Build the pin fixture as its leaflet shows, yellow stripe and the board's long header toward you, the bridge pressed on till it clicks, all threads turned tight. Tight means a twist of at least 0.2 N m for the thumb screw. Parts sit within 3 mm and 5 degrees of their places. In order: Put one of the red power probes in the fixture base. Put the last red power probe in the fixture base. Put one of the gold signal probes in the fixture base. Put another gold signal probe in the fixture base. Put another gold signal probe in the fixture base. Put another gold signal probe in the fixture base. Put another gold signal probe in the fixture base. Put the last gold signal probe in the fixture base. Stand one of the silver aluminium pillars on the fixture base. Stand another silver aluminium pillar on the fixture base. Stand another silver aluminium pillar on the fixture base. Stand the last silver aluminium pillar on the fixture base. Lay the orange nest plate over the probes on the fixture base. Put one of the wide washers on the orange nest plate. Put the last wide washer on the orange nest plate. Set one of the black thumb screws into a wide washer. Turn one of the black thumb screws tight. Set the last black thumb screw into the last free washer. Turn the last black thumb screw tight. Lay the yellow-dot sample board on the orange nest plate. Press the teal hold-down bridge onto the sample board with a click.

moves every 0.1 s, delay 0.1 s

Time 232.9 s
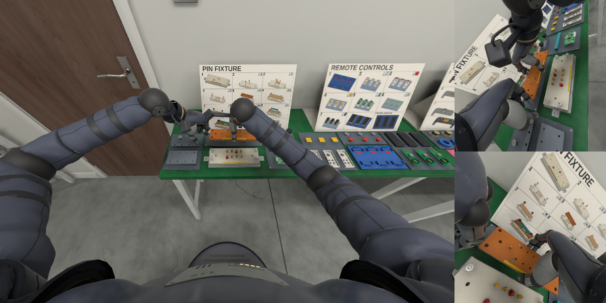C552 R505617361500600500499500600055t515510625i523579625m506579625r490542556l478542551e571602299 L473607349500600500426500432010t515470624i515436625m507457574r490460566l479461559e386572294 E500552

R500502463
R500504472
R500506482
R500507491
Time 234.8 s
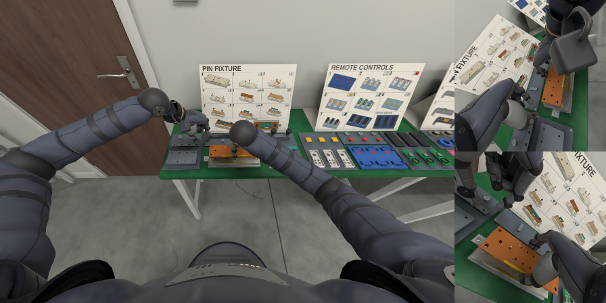C552 R505622347502600499498501600055t515510625i523579625m506579625r490542556l478542551e573607294 L473607349500600500426500432010t515470624i515436625m507457574r490460566l479461559e386572294 E500552

R500504499
R500503499
R500503500
hold
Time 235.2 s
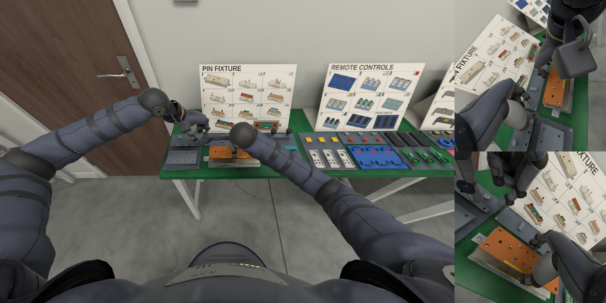C552 R505624346502600499498501600055t515509625i523579625m506579625r490542556l478542551e573607293 L473607349500600500426500432010t515470624i515436625m507457574r490460566l479461559e386572294 E500552

hold
R500500500500499500500
Lt500501501i500499500
R500500499500500500500 Lt500507502i499492502
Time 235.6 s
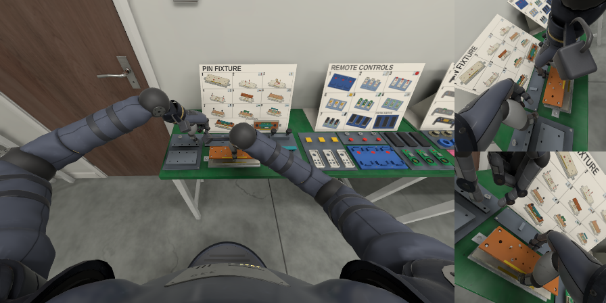C552 R505624347502600499497501600055t515509625i523579625m506579625r490542556l478542551e574607293 L473607349500600500426500432010t515471624i515436625m507457574r490460566l479461559e386572294 E500552

Lt500520503i499477502
Lt500532500i500467499
Lt501533497i501469496
Lt501523496i501481496
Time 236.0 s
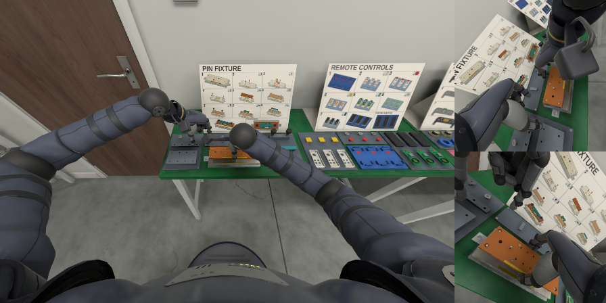C552 R505624346502600499498501600055t515509625i523579625m506579625r490542556l478542551e574607293 L473607349500600500426500432063t515505625i515399625m506457575r490460566l479461559e386572294 E500552

hold
Lt500504499
Li500499500
hold
R501501500t500514499i499493499m500493499
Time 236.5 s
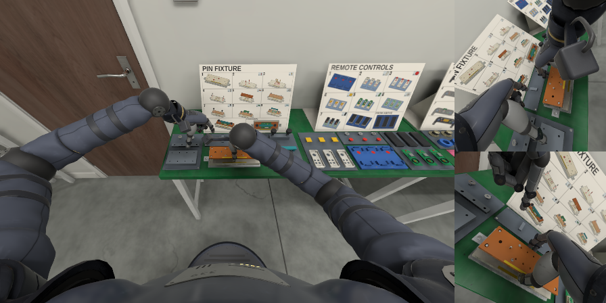C552 R505625346502600499497501600055t515509625i523579625m506579625r490542556l478542551e574607293 L473607349500600500426500432072t515512623i515394624m506457575r490460566l479461559e386572294 E500552

Rt500502500i500499500m500499500
Rt500499500i500501500m500501500
Rt500498500i500502500m500503500
Rt500497500i500504500m500504500
R500500500t500494500i500508500m500508500r500499501l500499501
Rt500495500m500507500r500497503
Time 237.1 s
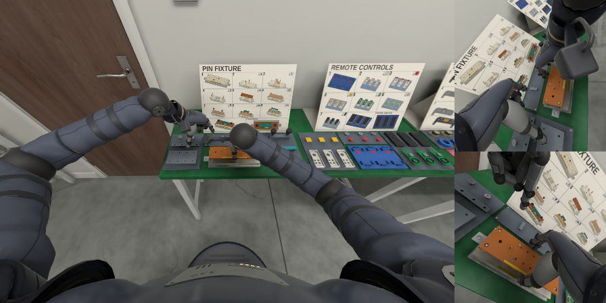C552 R505625346502600499498501600062t515506625i523583625m506583625r490542556l478542551e574607293 L473607349500600500426500432072t515512623i515394624m506457575r490460566l479461559e386572294 E500552

Rt500499500i500505500m500505500r500499506l501498505
R500498500r500499505l501499503
R500495500t500502500l501499506
R500489500500499500500r500500502 L499500501t500494502i500506502
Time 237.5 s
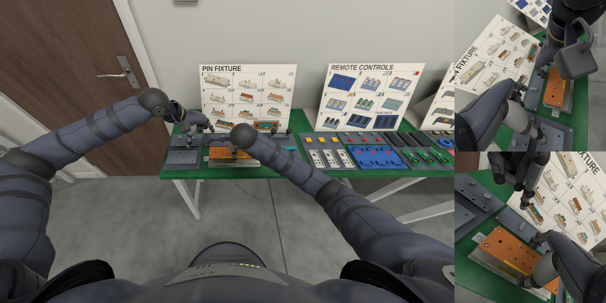C552 R505624346502600499498501600071t515503625i523589625m506589625r490540562l479540555e574607293 L473607349500600500426500432072t515512623i515394624m506457575r490460566l479461559e386572294 E500552

R500482500500497500500r500500502l500499504 L496502505500501499500t500489502i500511502
R501476500500494500500r500500502 L493503510500502499500t500489501i500511501
R504472500500491500500r500500502 L488505517500502500500t500489499i500511497
R510471499500488500500r500500502 L484507524500502500500t500491495i500510491
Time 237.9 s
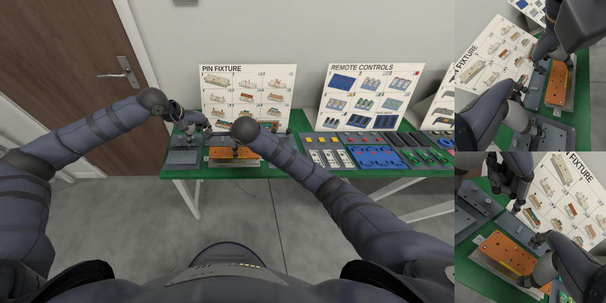C552 R505616346502600499491501600071t515504625i523589625m506589625r490540564l478539559e574603297 L470608353500600500425501434055t516501625i515406626m506457575r490460566l479461559e386572294 E500552

R520478498500486500500e526487500 L479510531500502500500t499490489i500513482
R530486498500485501500 L476511536500503500500t500489483i501511485
R540494498499484501500 L476512537500503500500t500490486i501510491
R546499497499483501500 L479515531500502500500t501488492i501511498
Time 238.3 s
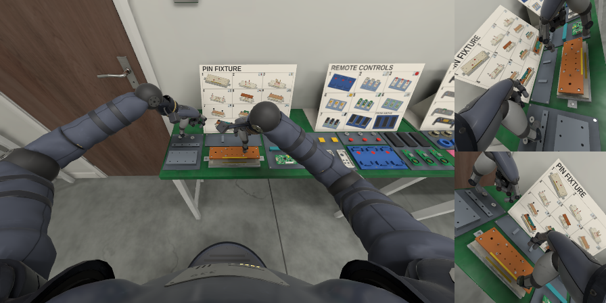C552 R515608346501600500470501595071t515504625i523589625m506589625r490540566l478539560e589599293 L461613366500600500422500437032t516487611i516423608m506457575r490460566l479461559e388574295 E500552

R548500497500483500500 L486522521500502500500t501489497i501510500
R548500496500483500500 L492526512500502500500t502490499i501505500
R548500496500483501500 L496526505501502500500t500499500i500501500
R546500497500483501500 L499522501501502500500t500502500i501502499m500500498r500500499l500500499
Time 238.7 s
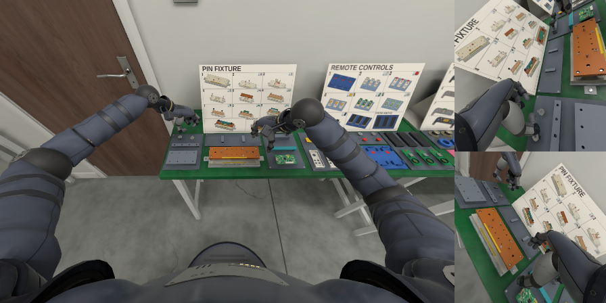C552 R536608344501600500447501585071t515504625i523589625m506589625r490540566l478539560e608595280 L456622375501600499420500439015t517474606i517433607m506457575r490460566l479461559e391578296 E500552

R543500497500483500500 L500515499500502500500t500502500i500502500m499500500r500500501l500500501
R537500498499484500500 L500509500500502500500t501497500r500500501
R530501498499485500500 L500505500m500500501r500500501l500500501
R523502499500486500500 L500503500t500499500i500501500r500500499l500500499
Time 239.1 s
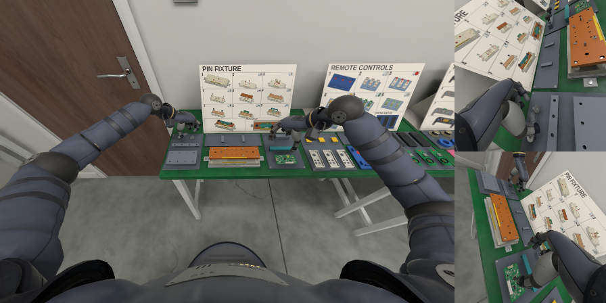C552 R553608343500600500428501569071t515504625i523589625m506589625r490540566l478539560e618589271 L455628375501600499419500442014t517474606i518434607m506457574r490460567l479461560e392580296 E500552

R515503499500488500500 Lt500499500i500500501r500500499
R509503499500491501500 Li500501500
R504502500500495500500 Li499500500
Lt500499500i500500499l500500501
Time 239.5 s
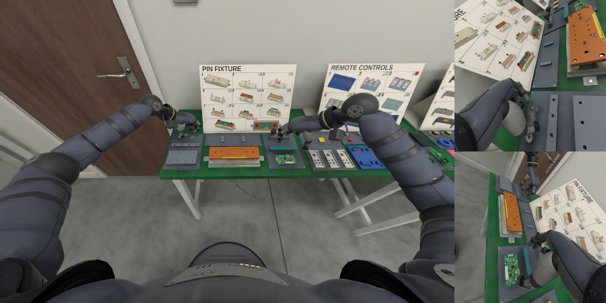C552 R559609343500600500418500557071t515504625i523589625m506589625r490540566l478539560e620588269 L455629375501600499419500442012t517473606i517435608m506457574r490460566l478461559e392580296 E500552

R499500500
hold
hold
L500503500i500500501
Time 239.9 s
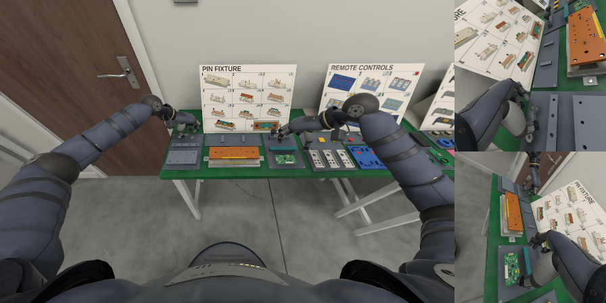C552 R559609343500600500417500556071t515504625i523589625m506589625r490540566l478539560e620588269 L455629375501600499419500442012t517472606i518434607m506457574r490460566l478461560e392580296 E500552

L500507500
L501511500
L501512500
L500511500
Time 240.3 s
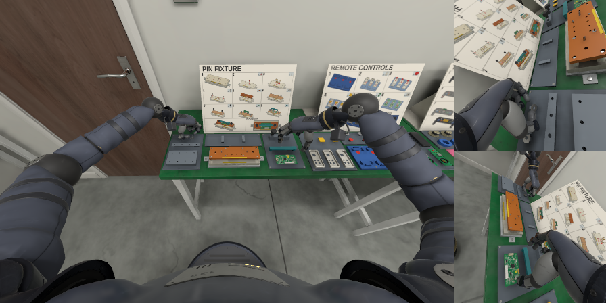C552 R559609343500600500417500556071t515504625i523589625m506589625r490540566l478539560e620588269 L456634375501600499419500442012t517472606i518434608m506457574r490460566l478461560e393582296 E500552

L499509500
hold
hold
Lt500496500i500505500
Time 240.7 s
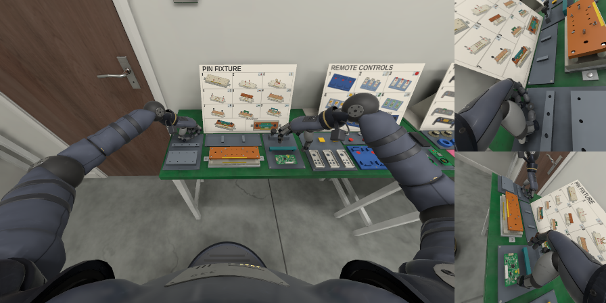C552 R559609343500600500417500556071t515504625i523589625m506589625r490540566l478539560e620588269 L456635375501600499419500442012t517472606i518434608m506457574r490460566l478461560e394583296 E500552

Lt500495500
Li501506500
L500500500i501506500
Lt500499500i501506500
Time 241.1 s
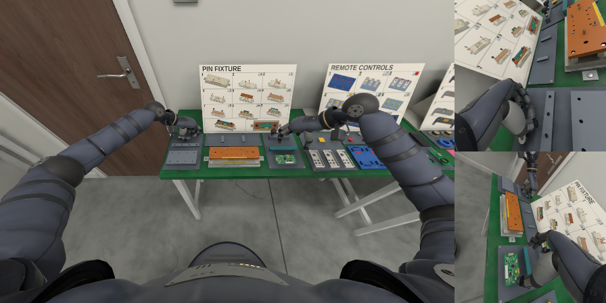C552 R559609343500600500417500556071t515504625i523589625m506589625r490540566l478539560e620588269 L456635375501600499419500442005t517468607i518440609m506457574r490460566l478461560e393583296 E500552

Lt500501499i500502498m500500499l501500499
L500501499500500501500t500498498i500503497m500500497r500500497l501500497
hold
Lt501496498i501505498m500500497r500500497l501500497
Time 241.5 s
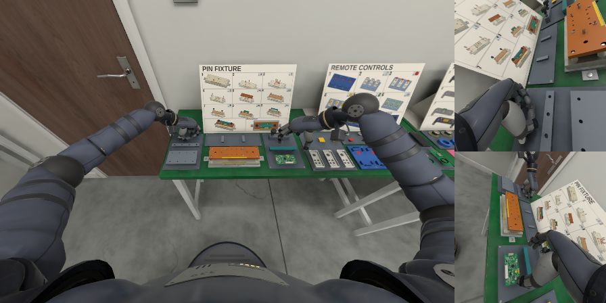C552 R559609343500600500417500556071t515504625i523589625m506589625r490540566l478539560e620588269 L456635375500600500419500442005t517468606i518441608m506456572r490460563l479461558e393583296 E500552

Lm500500497r500500497l501500497
Lt500497498m500500497
Lm500500497r500500497l500500498
hold
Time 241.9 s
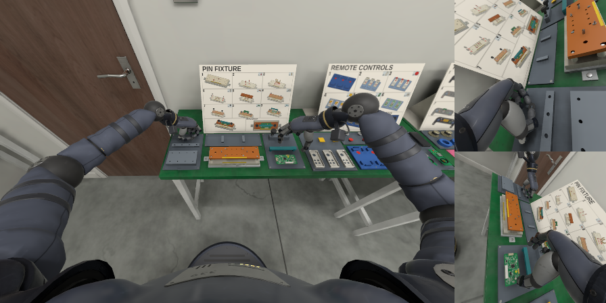C552 R559609343500600500417500556071t515504625i523589625m506589625r490540566l478539560e620588269 L456635375500600500419500442004t518468607i518441608m506456568r490460560l479461554e393583296 E500552

L500500500m500500497r500499498l500499498
L500498500
L500496500
L500493500m500499499r499499499l500499499e497494501
L500491500
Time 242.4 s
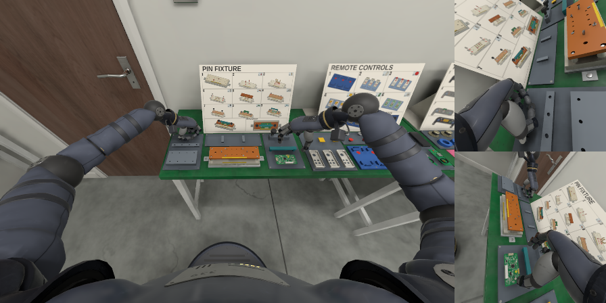C552 R559609343500600500417500556071t515504625i523589625m506589625r490540566l478539560e620588269 L456634375500600499419499442004t518468607i518441608m506456565r490459558l479460553e393582296 E500552

L500486500
L500481500
L503475499
L507472497500499500500
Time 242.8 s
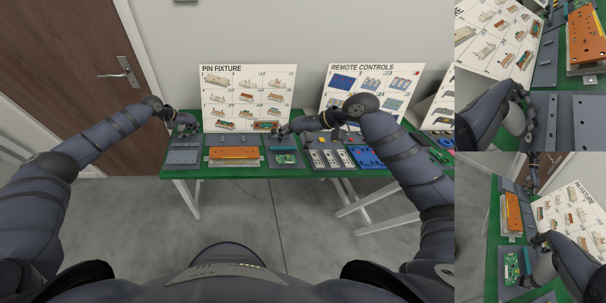C552 R559609343500600500417500556071t515504625i523589625m506589625r490540566l478539560e620588269 L456627375500600500419500442005t518468607i518441608m506455565r490459558l478459552e392578297 E500552

L516477494500498500500
L526486489500497500500
L537493485500496500500
L544498482500495500500
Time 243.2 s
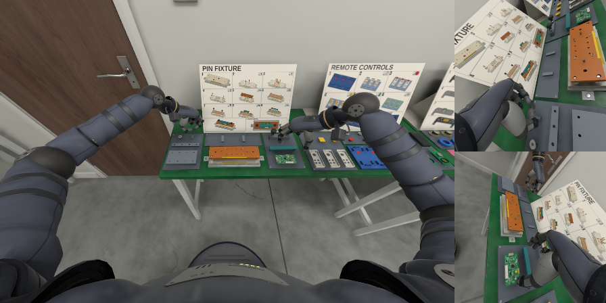C552 R559609343500600500417500556071t515504625i523589625m506589625r490540566l478539560e620588269 L464619371500600500421500439005t518468607i518441608m506455565r490459558l478459552e393576299 E500552

L548500481500495500500e516501511
L549500480500495500500
L548499480500494500500
L547500480500494499500
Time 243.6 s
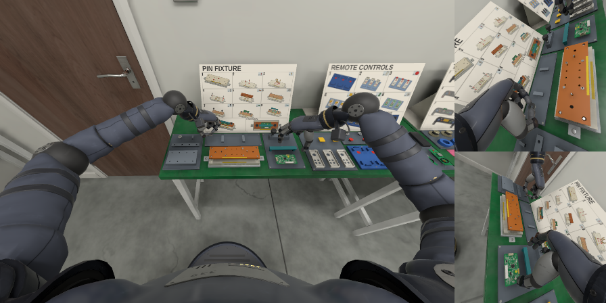C552 R559609343500600500417500556071t515504625i523589625m506589625r490540566l478539560e620588269 L487618362500600500427500432005t518468607i518441608m506455565r490459558l478459552e402578304 E500552

L548500480500494499500
L548500480500494500500
L547500481500494500500
L546500481500494500500e537503511
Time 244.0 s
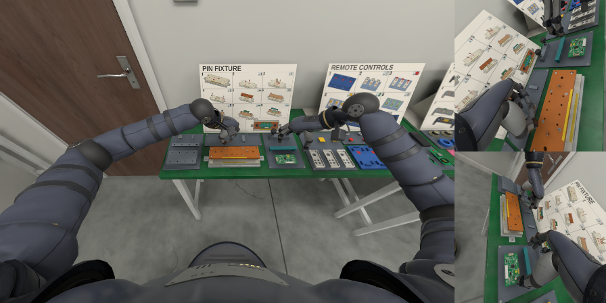C552 R559609343500600500417500556071t515504625i523589625m506589625r490540566l478539560e620588269 L505618354500600500432500426005t518468607i518441608m506455565r490459558l478459552e416581309 E500552

L540500483500494500500e534501509
L533500486501495500500
L523506490501495500500
L514511494500495500500
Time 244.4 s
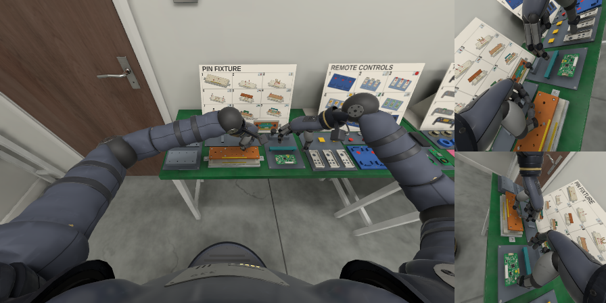C552 R559609343500600500417500556071t515504625i523589625m506589625r490540566l478539560e620588269 L522619348500600500439500421005t518468607i518441608m506455565r490459558l478459552e428582311 E500552

L506511498500496500500
L501508499500497500500
L500505500500498500500
L500503500
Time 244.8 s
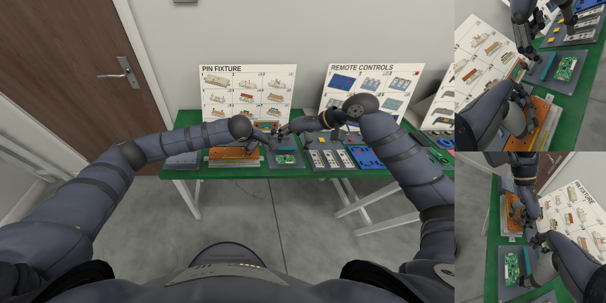C552 R559609343500600500417500556071t515504625i523589625m506589625r490540566l478539560e620588269 L524623347500600500443500417005t518468607i518441608m506455565r490459558l478459552e431585311 E500552

hold
hold
hold
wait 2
L499502499
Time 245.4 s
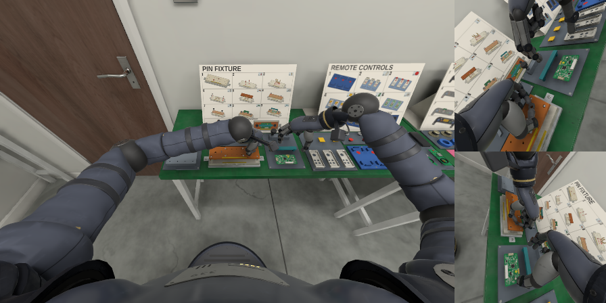C552 R559609343500600500417500556071t515504625i523589625m506589625r490540566l478539560e620588269 L524624347500600500444500417005t518468607i518441608m506455565r490459558l478459552e431585311 E500552

L499504499
L499504500
L499503500
L500503500
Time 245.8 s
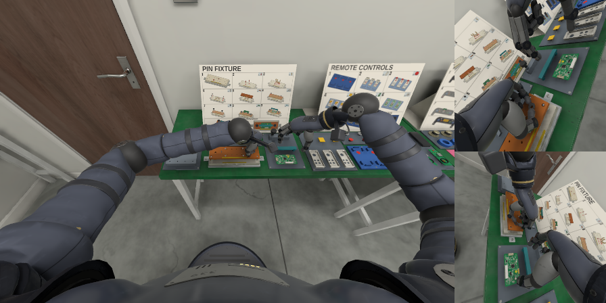C552 R559609343500600500417500556071t515504625i523589625m506589625r490540566l478539560e620588269 L524625347500600500444500417005t518468607i518441608m506455565r490459558l478459552e430586310 E500552

hold
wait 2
Lt499499499i500503498
Lt501500500i500501500
Lt500502500i500498500
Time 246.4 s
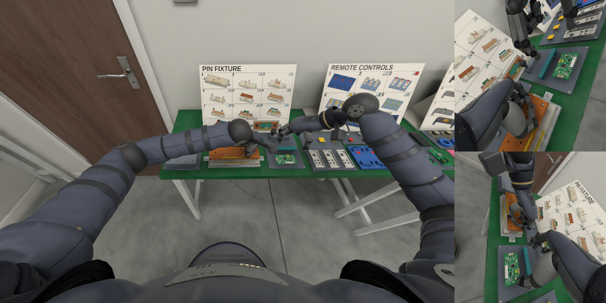C552 R559609343500600500417500556071t515504625i523589625m506589625r490540566l478539560e620588269 L524626347500600500444500417005t518468607i518441608m506455565r490459558l478459552e431586310 E500552

Lt500503500i500497500
Lt499505500i499493500m500500501r500500501l500500501
Lt499503500m500501505r500501504l500501504
Lt500501500m500501507l500501503
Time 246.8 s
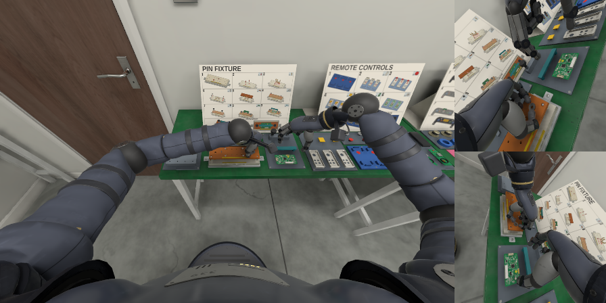C552 R559609343500600500417500556071t515504625i523589625m506589625r490540566l478539560e620588269 L524626347500600500444500417011t517472607i518436608m506456565r490459558l478459553e431586310 E500552

Lm500500506l500500503
L499498500m500500504r500500502l500500503
L499493500m500500503r500500502l500500502
L499485500r500500502l500500502
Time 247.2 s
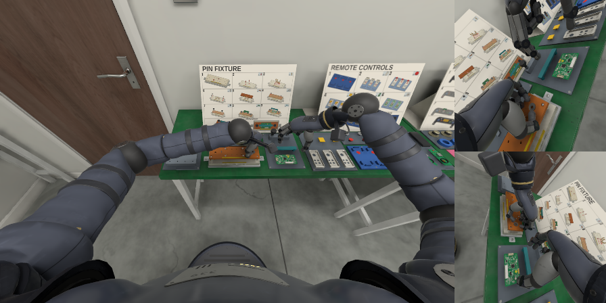C552 R559609343500600500417500556071t515504625i523589625m506589625r490540566l478539560e620588269 L524625347500600500444500417012t518472607i517434608m506457573r490460563l478460558e430585310 E500552

L498478500r500500502l501500501
L492477503r500500502
L481483507500502500500r500500502
L470491510500503500500l500501501e472491498
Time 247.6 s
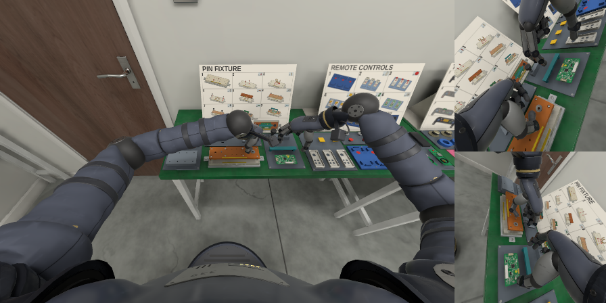C552 R559609343500600500417500556071t515504625i523589625m506589625r490540566l478539560e620588269 L521617348500600500443500418012t518472607i517434608m506457574r490460565l479460559e427582312 E500552

L459496514500503500500
L453499516499504500500
L450500517499504500500
L449500518500504500500
